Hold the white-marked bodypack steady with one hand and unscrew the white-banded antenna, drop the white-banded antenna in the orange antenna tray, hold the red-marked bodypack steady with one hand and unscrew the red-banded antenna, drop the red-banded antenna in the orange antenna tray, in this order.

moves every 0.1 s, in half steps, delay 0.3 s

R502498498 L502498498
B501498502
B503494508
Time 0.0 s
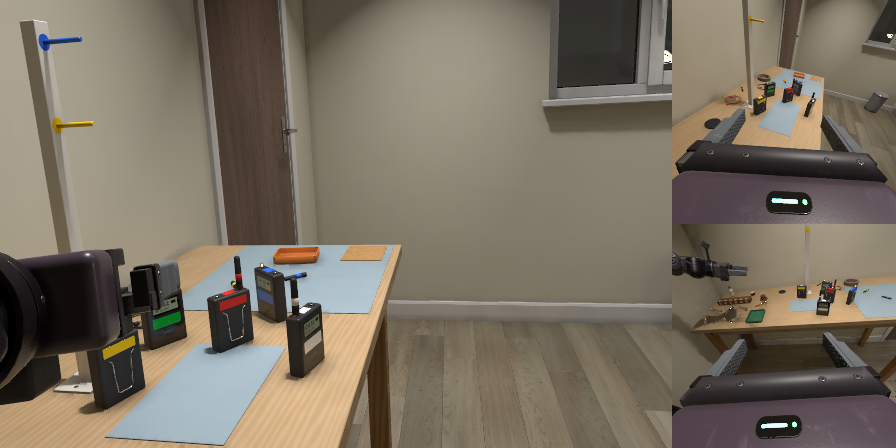C512 R583523375406532507509504599110e688435356 L454525345492522597599494510110e468450231

R502500500 B507488516
B510481523
B513475531
B517469538
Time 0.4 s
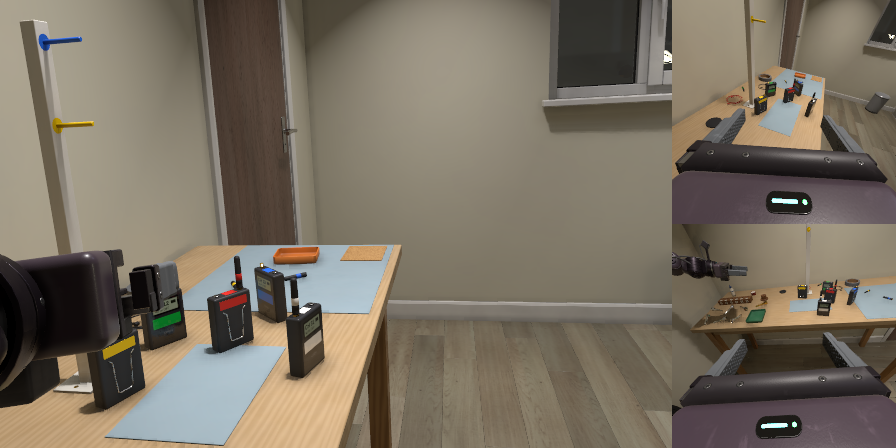C512 R583523376406533506507504600110e688434358 L454525344490522597599494511110e470450230

B520464545
B523460551
B526456557
B528452561
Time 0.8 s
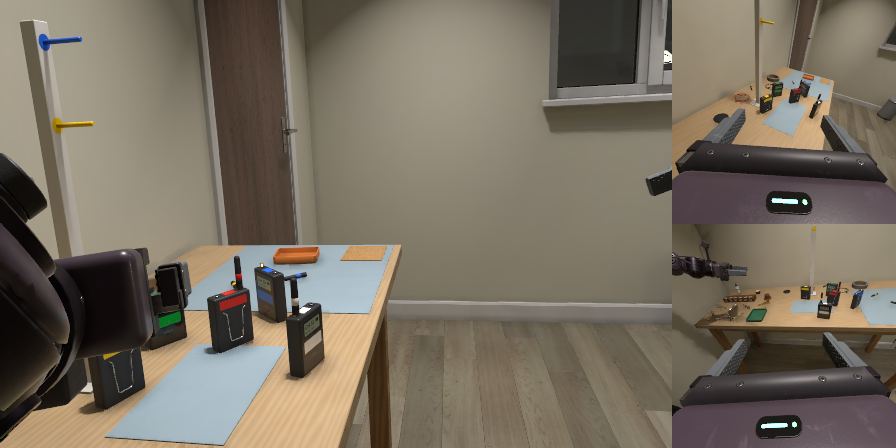C512 R581523388405532496497504600110e688434378 L456525343480522596598494521110e482450231

L500500502 B530448566
B532445570
B534443573
B535442575
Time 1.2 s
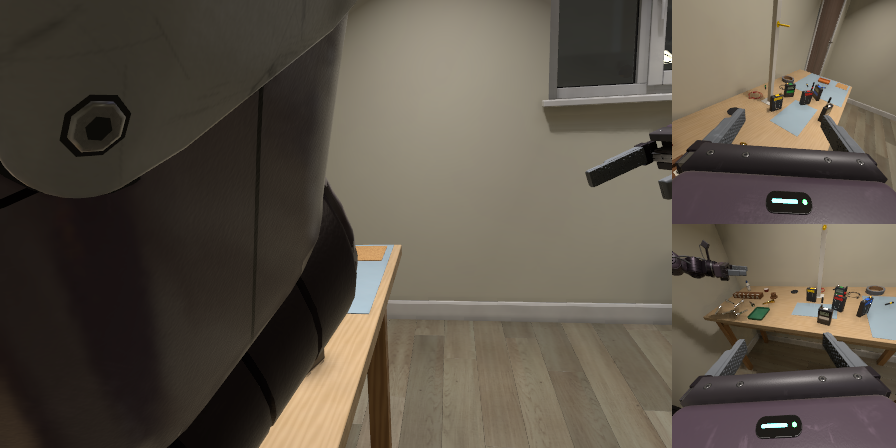C512 R575523407408532479479504598110e682434415 L460525340463522590592494539110e505450234

B536441576
B537440577
B537440578
B536441577
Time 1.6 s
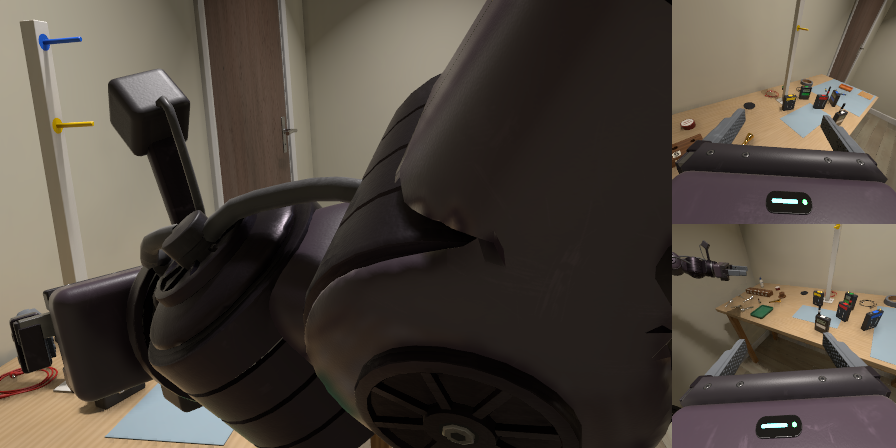C512 R562523429415532458457504590110e665434460 L466525338444522580581495559110e533450244

B535442575
B533443573
B532446569
B530449565
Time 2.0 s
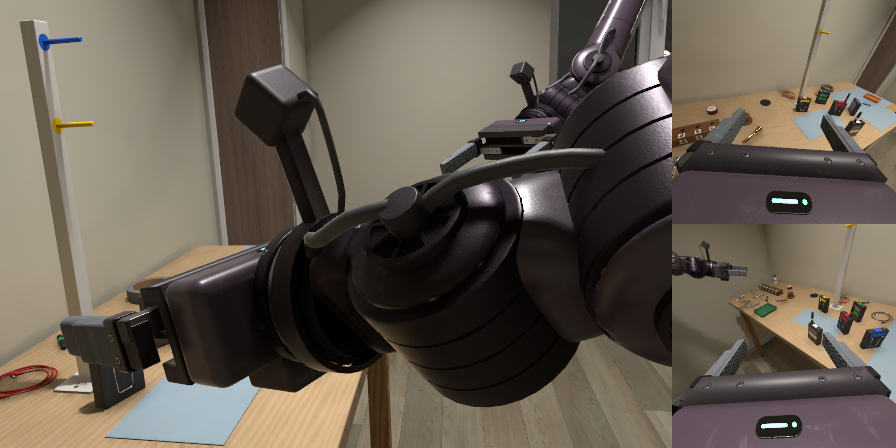C512 R543523448427532439437504578110e636434503 L472525337426522564564495576110e559450262

B528452561
B525456556
B523461550
B519466543
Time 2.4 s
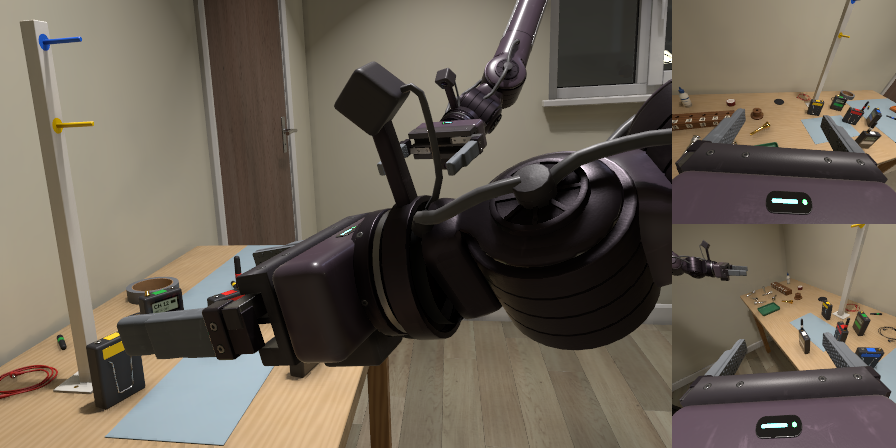C512 R524523461442532425422504563110e602434535 L477525337415522547547495588110e579450283

B516471537
B513476530
B510482523
B506488515
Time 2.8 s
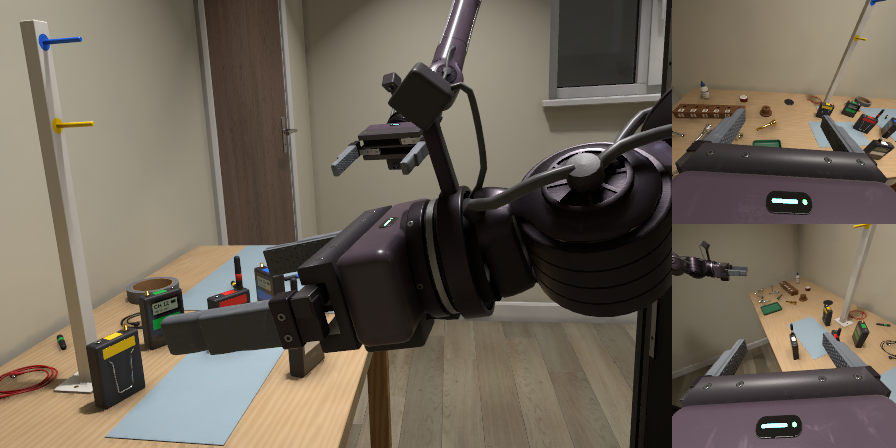C512 R508523468454532418414504550110e573434553 L480525338409522534533495594110e590450300

B503495507
hold
hold
hold
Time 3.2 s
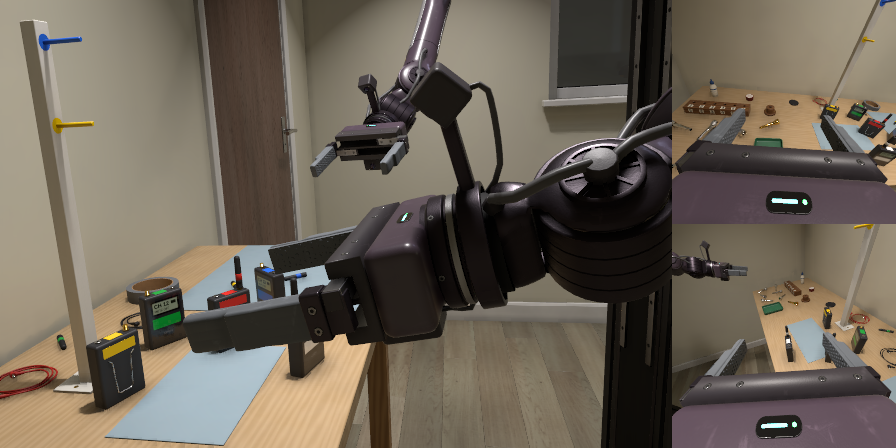C512 R502523470459532415411504545110e559434560 L482525338407522528527495596110e594450309

hold
hold
hold
hold
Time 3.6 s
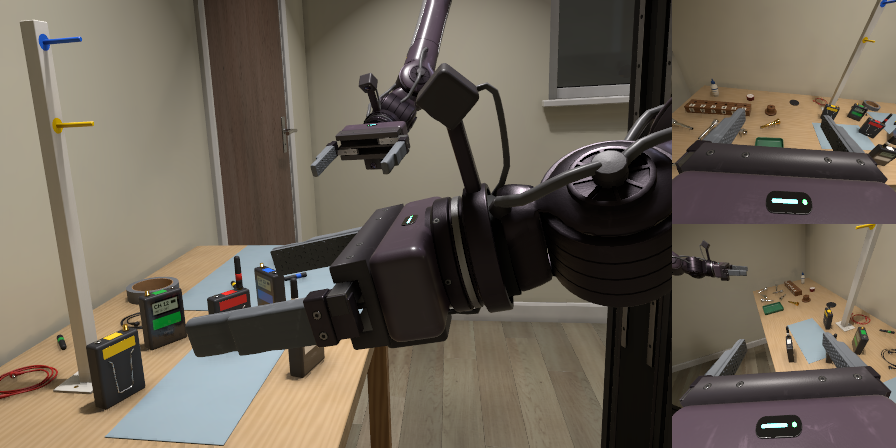C512 R502523469459532415411504545110e558434560 L483525337407522528527494596110e595450309

hold
R499504490497508476494 L506506517
R493510481493518450482 L509514539498502498500
R486516474488532429500 L512520559498504498500
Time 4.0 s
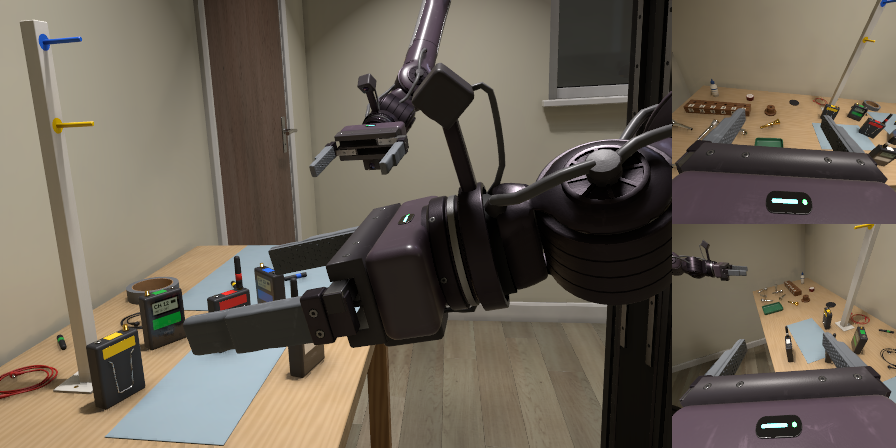C512 R502523469459532415411504545110e558434560 L482525338407522528527494596110e594450309

R484520468486542411470 L514524573498504498497
R485520466487548407500 L515528579497504496500
R485518464490554409470 L515528579497504496495
R485516464490560411500 L514526577497506496500
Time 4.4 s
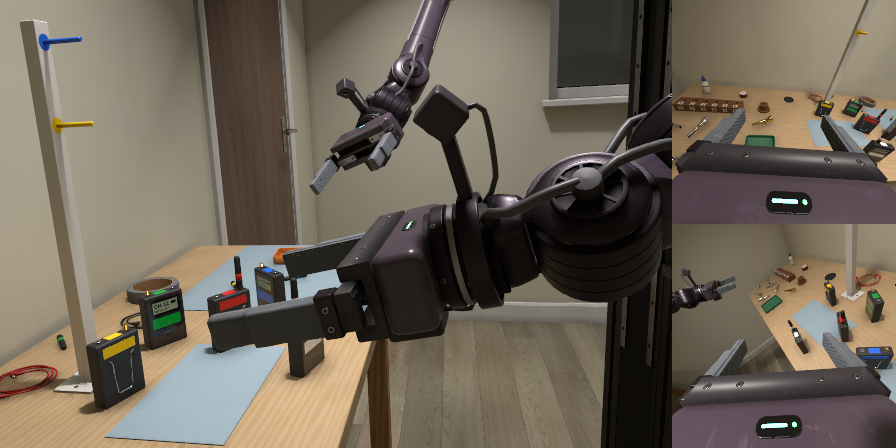C512 R500526464460544420431543558106e559436560 L484529347407523529529495596110e595453311

R485516466492564414487 L517526578
R483516466493570418500 L516526576498504498500
R485516466495574422488 L514526577497506496500
R485518466498578426500 L514528577497506496500
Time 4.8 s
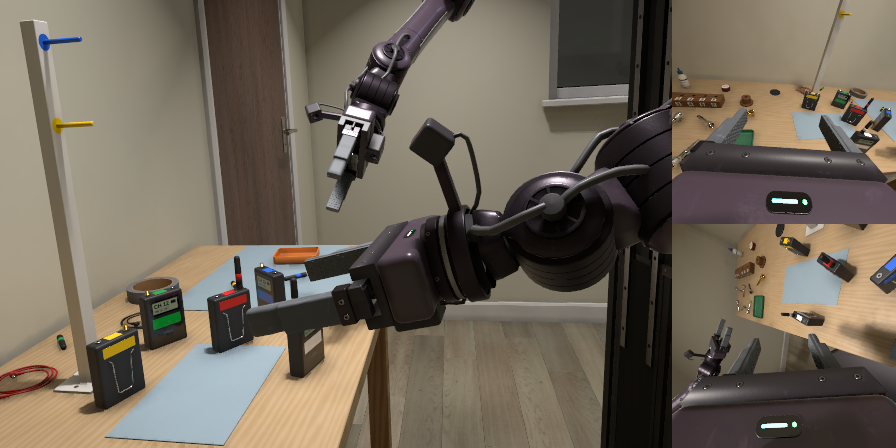C512 R496530456466564431503574568062e560447557 L487535365409526532532496595105e596461316

R485518466498582430489 L516528576498504498497
R485518466501586433500 L517526578498504498500
R487516465504588439494 L516528576497504496500
R487516467505590445500 L514528575497504496500
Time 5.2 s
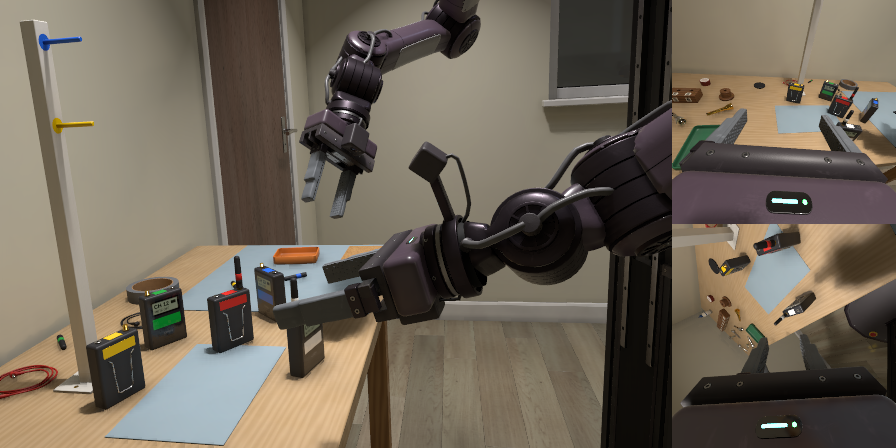C512 R492534448473580447575552541038e558465546 L490541382411529534535498594102e597469323

R488518469507588451500 L514528571497506496500
R490516473509578460500 L515526563
R493514477510568468500 L511522553498504498500
R495512478508562473500e438502446 L511518549
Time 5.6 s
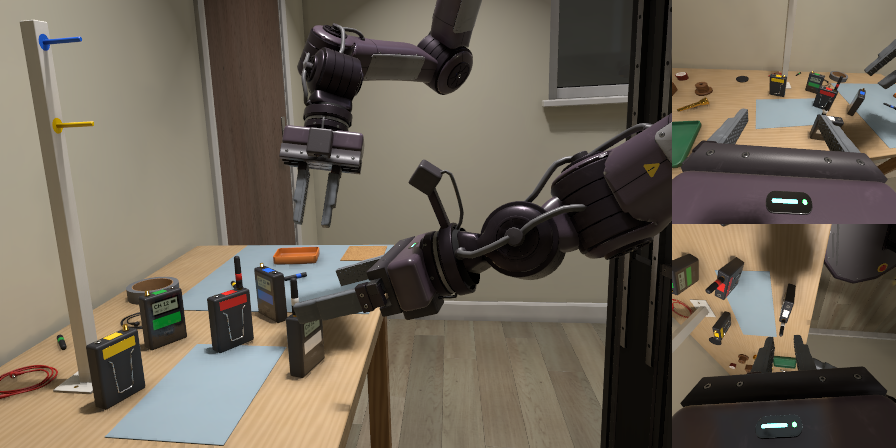C512 R488538441482592464597511479028e549482527 L492548399412531536538499592102e597477333

R493512477509566477500e395466486 L511520549498502498500
R491516481513570478500e370440497 L511524553498504498500
R492518485515572478500e375432483 L509526553500504498500
R492516483513574480500e394436464 L511526551500504498500e480520529
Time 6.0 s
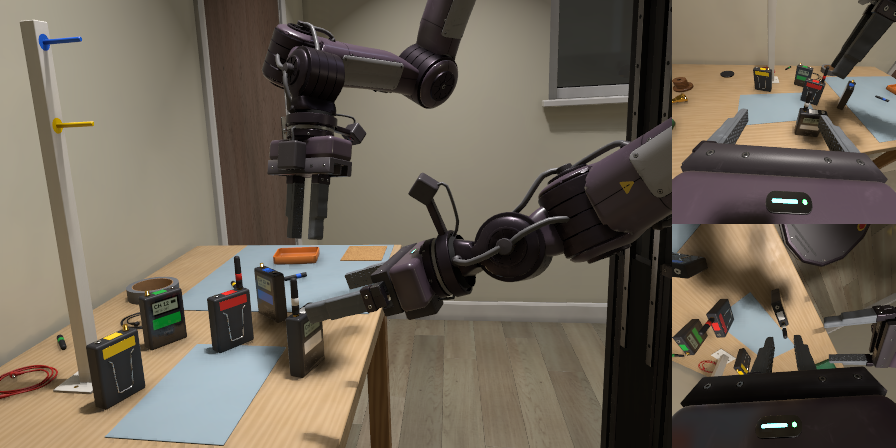C512 R486541435489597478574493433028e539488509 L495553411414533538540499592102e595483340

R494514483514572484500e415442453 L511524549498502498500e473518522
R496510486513558488500e441456454 L511518539498502498500e474514518
R497506490509540493500e465472464 L508512527500502498500e482508513
R501502496506520497500e483486480 L504506514
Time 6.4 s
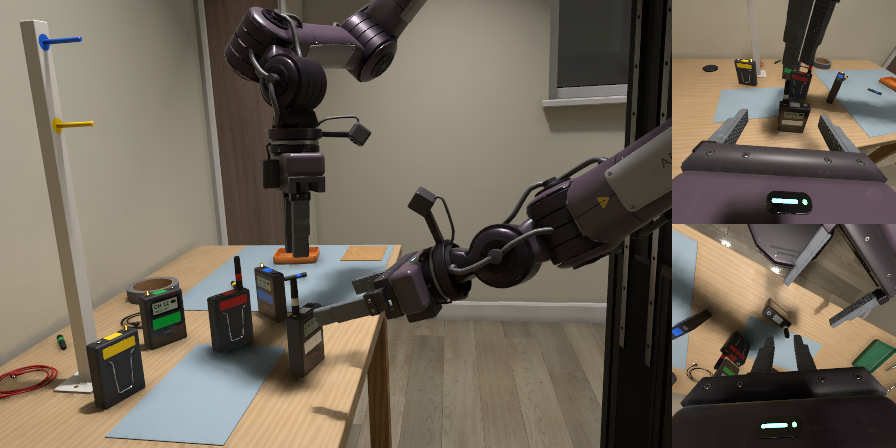C512 R483545431496600494527495404028e513475506 L496559423415535540543500590102e593487348

L503502506
hold
hold
hold
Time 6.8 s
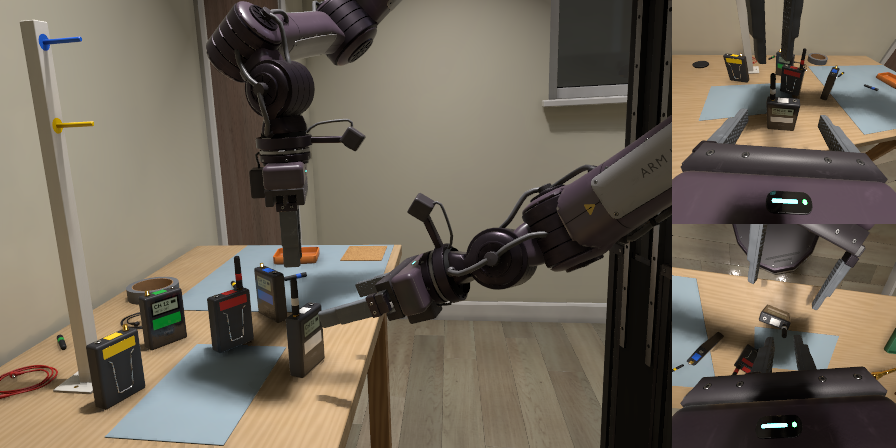C512 R482547429500600501502501400028e504468498 L497562428416536541543500590102e589489351

hold
L502498500
R504498499 L504498499
hold
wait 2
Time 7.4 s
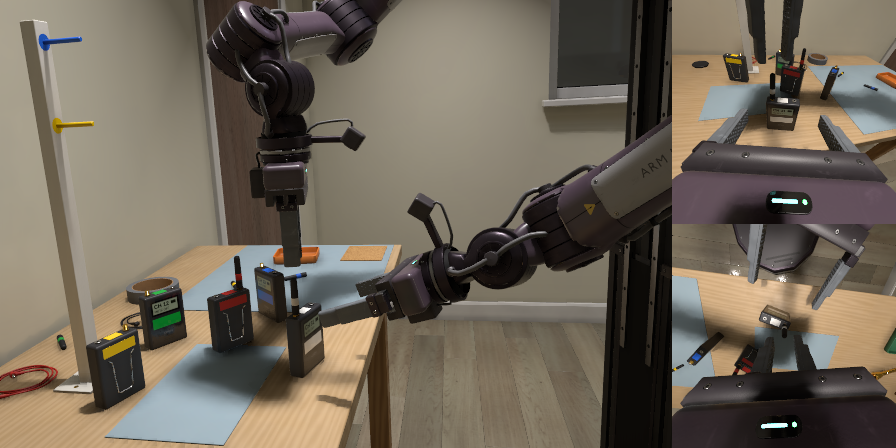C512 R482547429500600500502500400028e504468498 L497561428416536541544500590102e589489351

R500508500498510500500e494492501 L491516505
R498520500498520500500e492490501 L479532511
R498528502500526500500e500500498 L468542516
R500530502500528500500 L460544520498500500482e445518538
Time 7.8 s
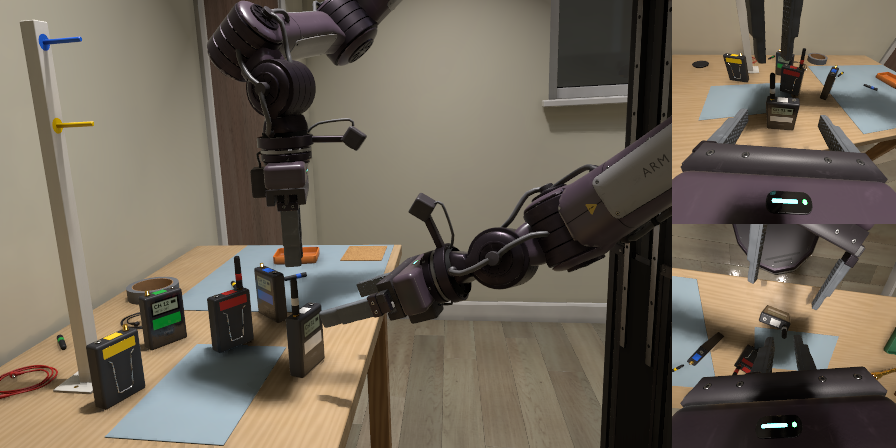C512 R483547429500600500501500400028e504468498 L497562428416536541544500590102e589489351

R500528502500528500500 L459538522e442516536
R502526500498524500500 L460530520e448512535
R502520500498520500500 L468520518e455506528
R504514501500516500500 L474512514
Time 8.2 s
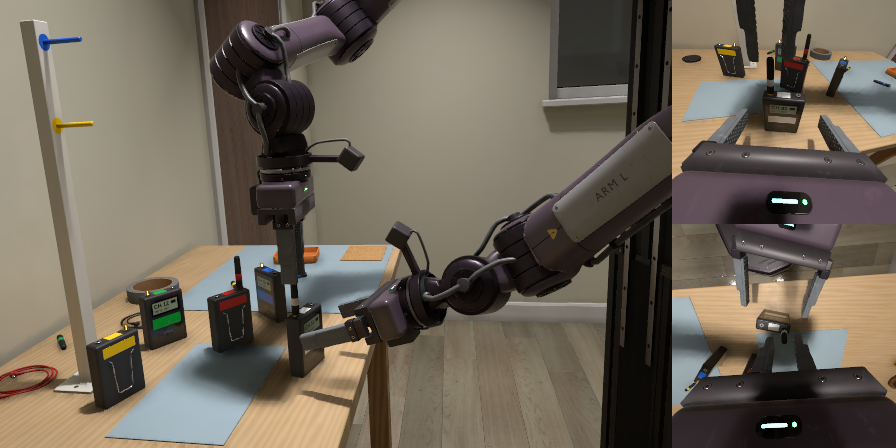C512 R482553429500600500481500402028e504468498 L489571431416535541544501590102e581493358

R504510499500510502500 L483508508
R502506498500506502500 L493504505
L498502502
hold
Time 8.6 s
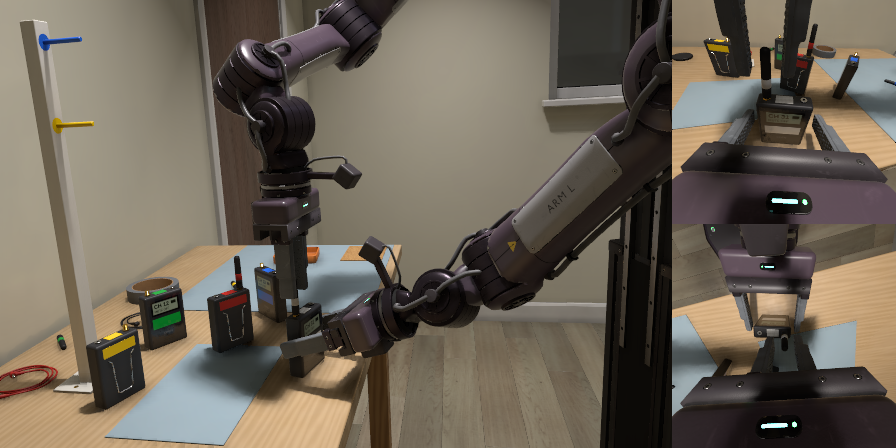C512 R482558429500600500467500406028e506470497 L482576435416535541544501590084e572495365

hold
L502498500500500500460
L502498500500500500460
L502498500500500500460
hold
L502500500500500500460
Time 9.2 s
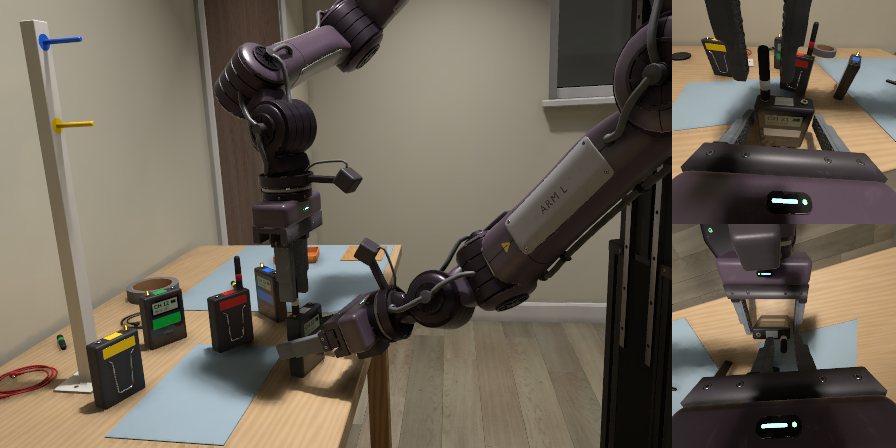C512 R482559429500600500465500406028e506471497 L481576436416536541544500590084e571495367

L502500500500500500460
L502500500500500500490
L502500500500500500490
L502500500500500500490
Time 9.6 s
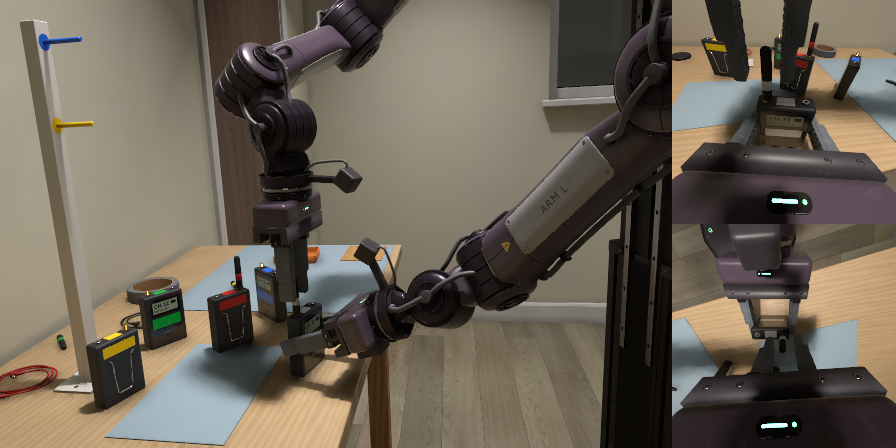C512 R482558429500600500465500406028e506471497 L481576436416536541544500590064e571495366

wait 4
R502498502500500500488
R505498503500500500472 L502502500
hold
R502500502
hold
R502500500500492500500
R502500500500456500500
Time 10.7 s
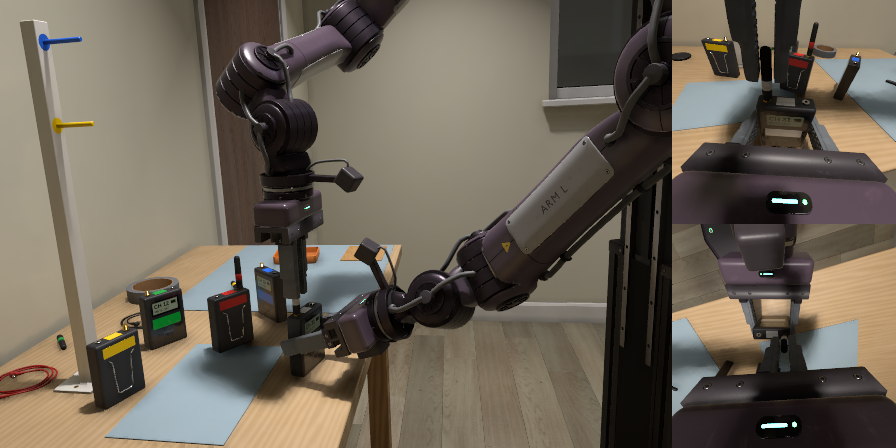C512 R482558429500600500465500406009e506471498 L481576436416536541544500590064e571495367

R502500500500418500500
R502500500500400500500
R502498500500396500500e475470497
R502498500500396500500
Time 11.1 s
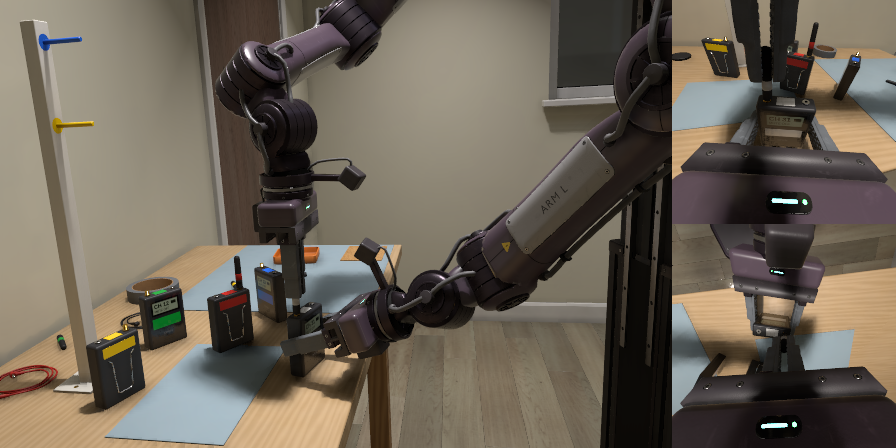C512 R482558429500600500488500401008e506470497 L481576436416536541544500590064e571495367

R502498500500398500500
R502498500500398500500
R502498500500398500500e479470491
R502498500500396500500
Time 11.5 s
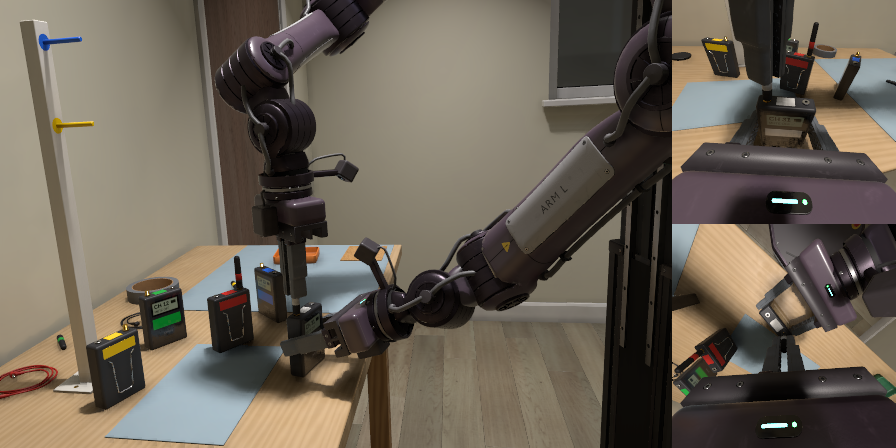C512 R482558430501600500562500422008e501464497 L481576436416536541544500590064e571495367

R502498500500396500500
R502498500500398500500
R502498500500398500500e482466484
R502498500500396500500
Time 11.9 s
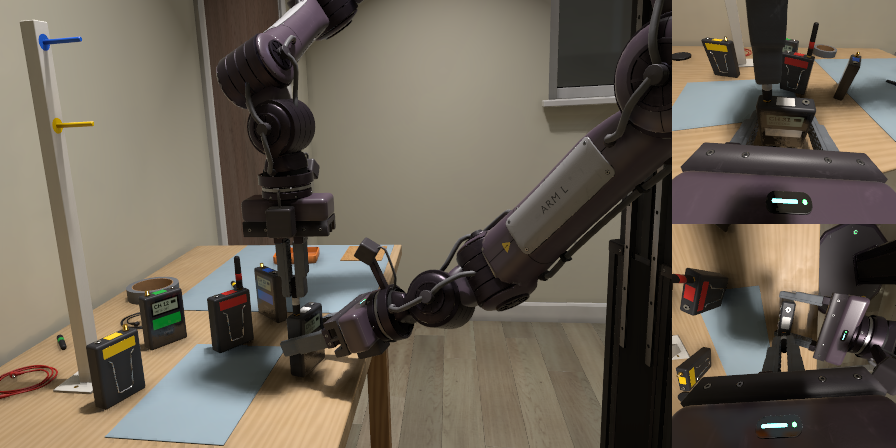C512 R482558430501600500599499490008e496458495 L481576436416536541544500590064e571495366

R502498500500398500500
R502498500500398500500
R502498500500398500500e485464480
R502498500500398500500
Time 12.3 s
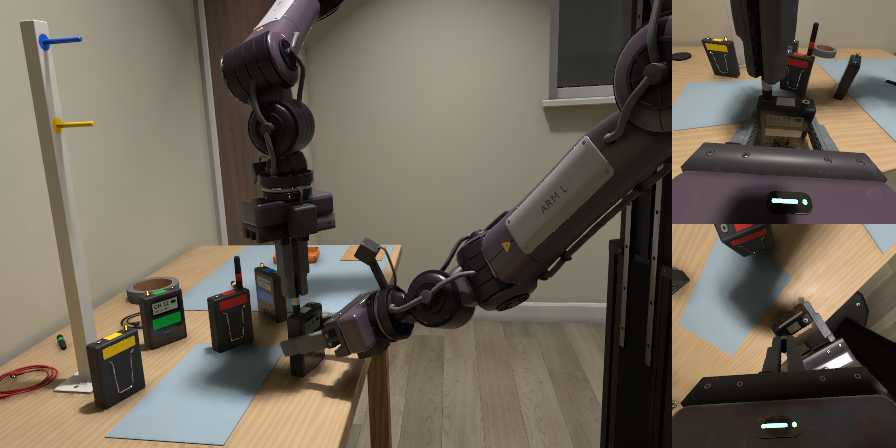C512 R482558430500600501577499564008e493451492 L481576436416536541544500590064e571495367

R502498500500396500500
R502498502500396500500
R502496502500398500500e494482489
R502496502500398500500e500498498
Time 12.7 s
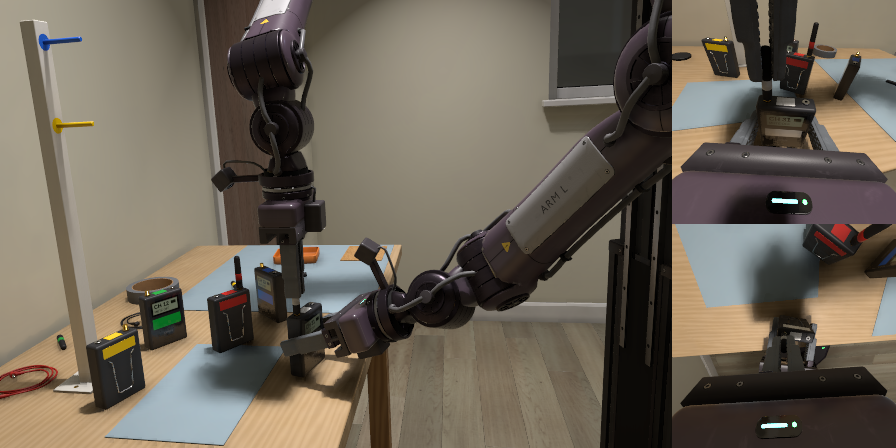C512 R482558430500600501509499600008e490444488 L481576436416536541544500590064e571495367

R502496502500398500500e500500500
R502496502500396500500e500498498
R502496500500396500500e500500500
R502496500500398500500e500502502
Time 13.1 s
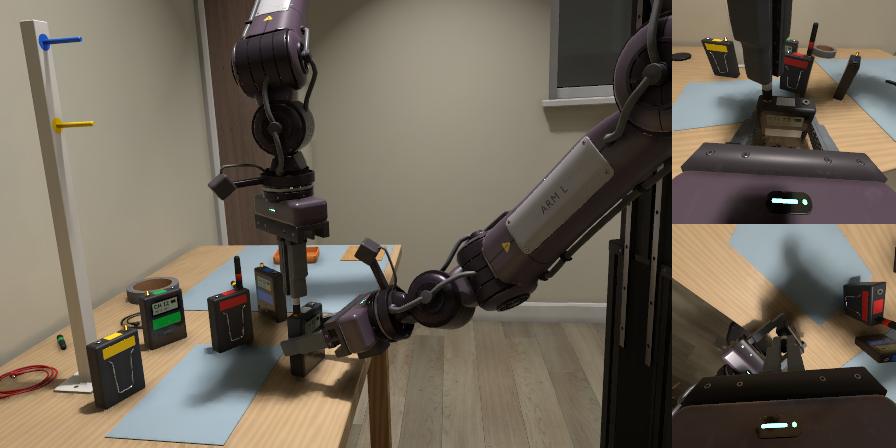C512 R482558430499600500435499576008e488440485 L481576436416535541544501590064e571495367

R502496500500398500500e500502502
R502496500500396500500e500500502
R502496500500396500500e498494498
R502496500500398500500e498494498
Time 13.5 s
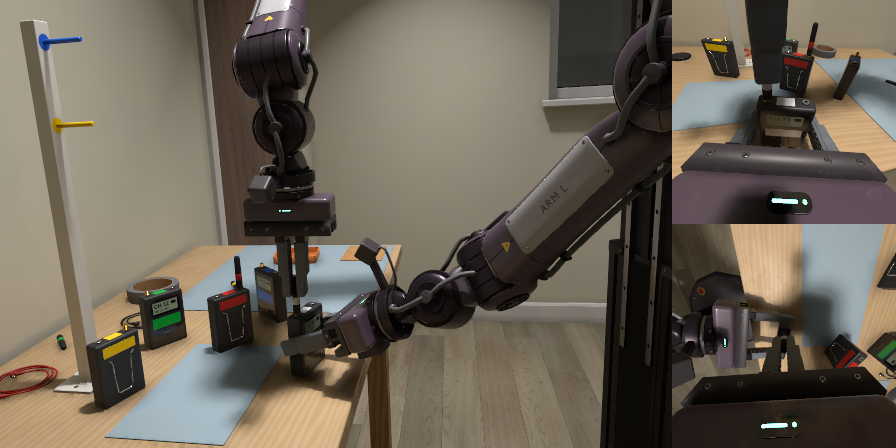C512 R482558430499600500400499507008e488440486 L481576436416535541544500590064e571495367

R502496500500398500500
R502496500500398500500
R502496500500404500500
R502496500500440500500
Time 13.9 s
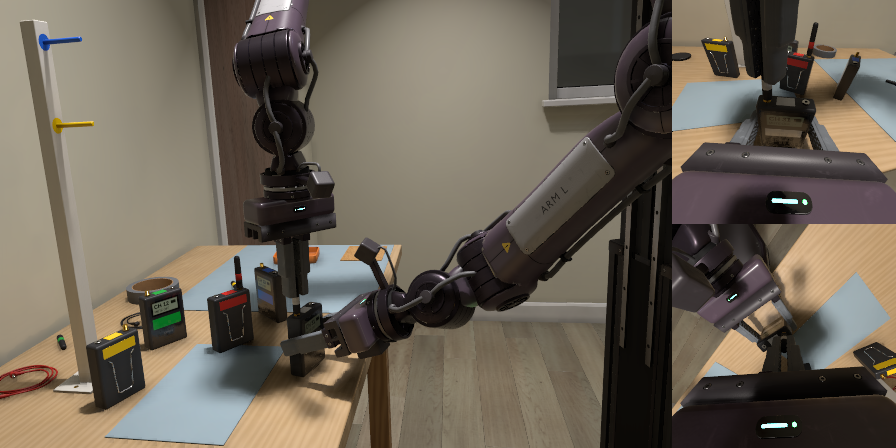C512 R482558430500600499425499434008e488440485 L481576436416535541544501590064e571495366

R502496500500480500500
hold
hold
R502496502500500500515
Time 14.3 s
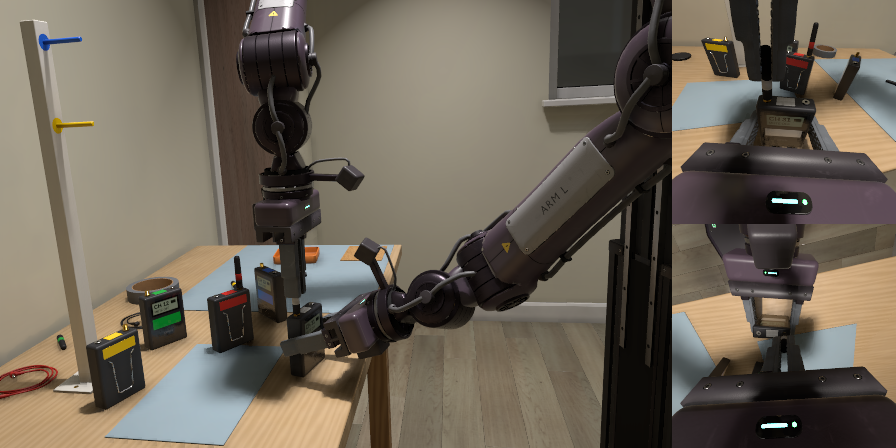C512 R482558429500600500472500404008e487434480 L481576435416536541544500590064e571495366

R502496502500500500513
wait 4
R502496500
hold
hold
hold
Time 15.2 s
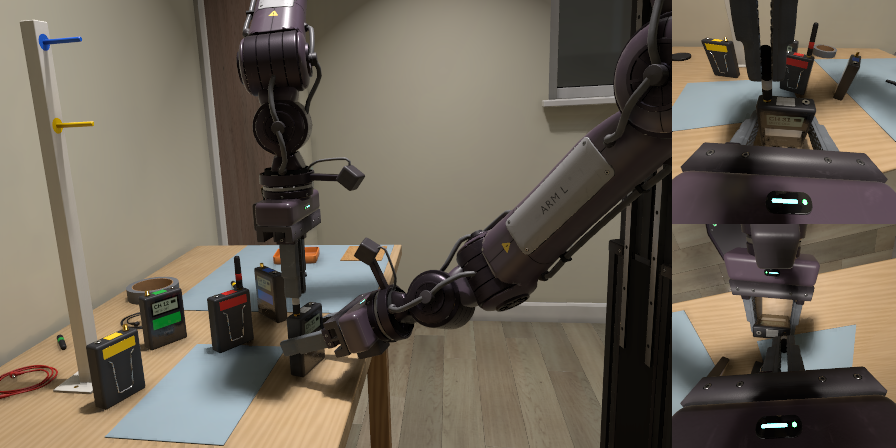C512 R482558430500600500472500404010e487434480 L481576436416536541544501590064e571495366

R502500502500524500500
R502500502500566500500
R500498502500596500500
R500498502500604500500
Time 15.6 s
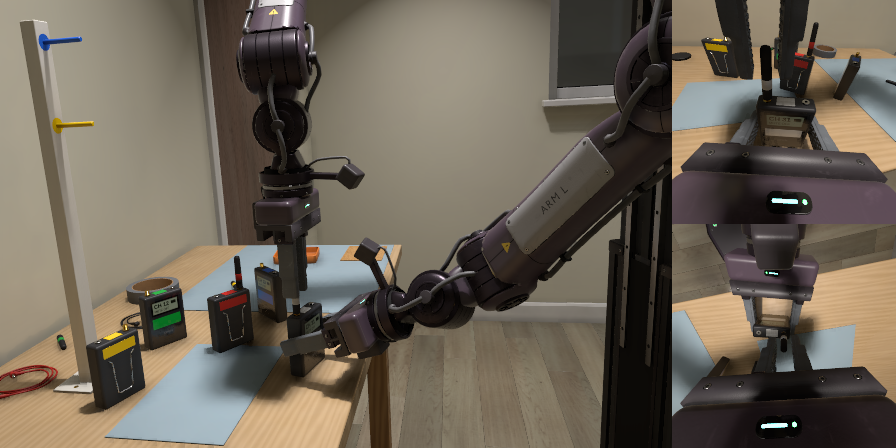C512 R482558429500600500470500405021e487433480 L481576436416536541544500590064e571495367

R502500500500602500500
R502500500500602500500
R502500502500604500500
R502500502500604500500
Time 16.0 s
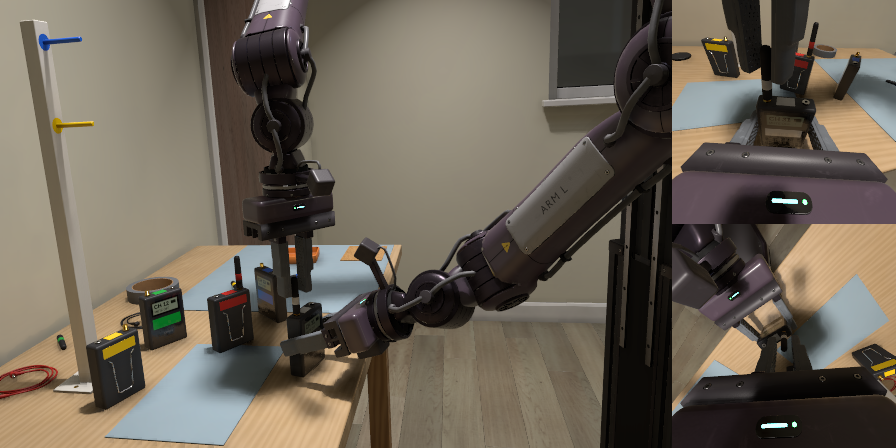C512 R482558430500600500415500448021e488439486 L481576436416536541544500590064e571495366

R502500500500602500500
R500498500500604500500
R502498500500604500500
R502500502500602502500
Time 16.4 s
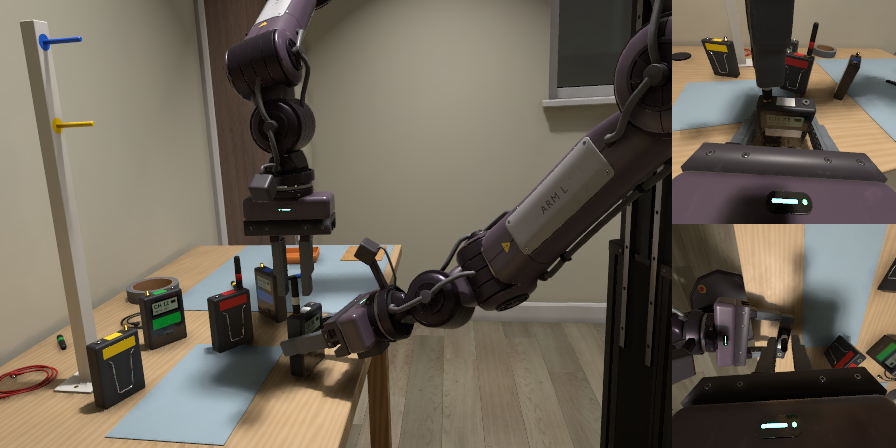C512 R482558430500600500403500524021e491447491 L481576436416536541544500590064e571495366

R502500500500602502500
R502500500500604500500
R502500500500604500500
R502500500500602500500
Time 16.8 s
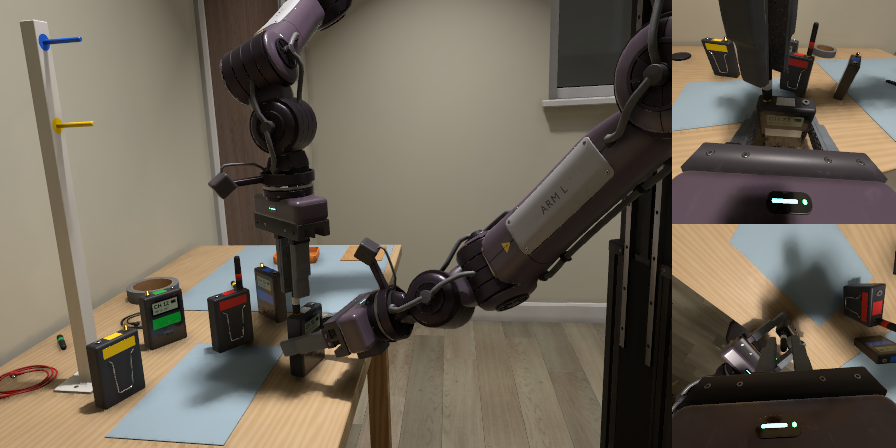C512 R482558430499600500450499586021e494455494 L481576436416536541544500590064e571495366

R502498502500604500500
R502498502500604500500
R502500500500602500500
R502500500500604500500
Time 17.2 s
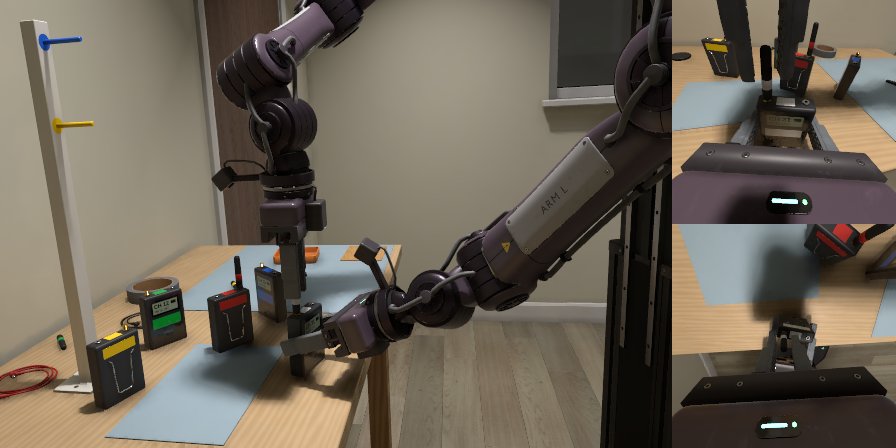C512 R482558430500600500527500596021e499461496 L481576436416536541544500590064e571495366

R502500500500604500500
R500500500500602500500
R502500498500602500500
R502498500500604500500
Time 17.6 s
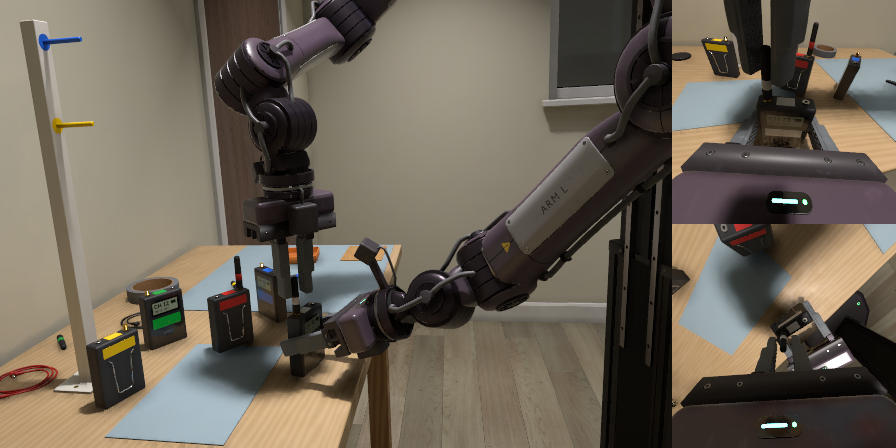C512 R482558430500600500588500548021e503468497 L481576436416536541544500590064e571495366

R502498500500604500500
R502500500500604500500
R502500500500604500500
R500500502500604500500e519516493
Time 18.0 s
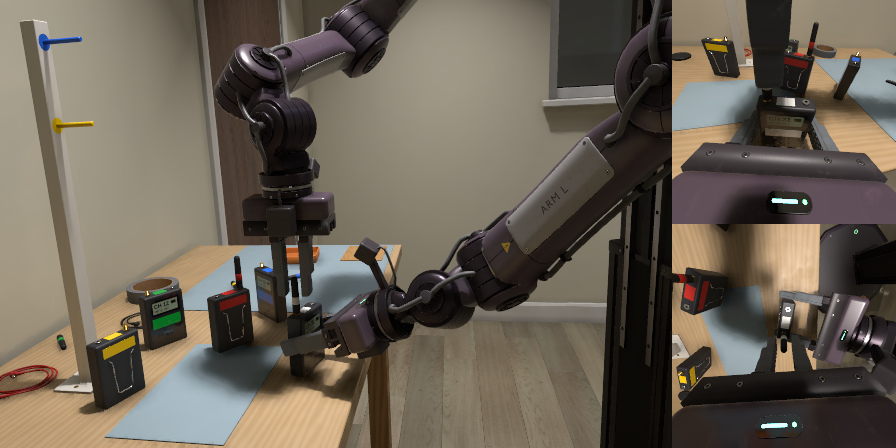C512 R482558430500600500596500470021e508473497 L481576436416536541544500590064e571495366

R502500502500604500495
R502500500500602500500
R502500500500602500500
R500498500500604500500
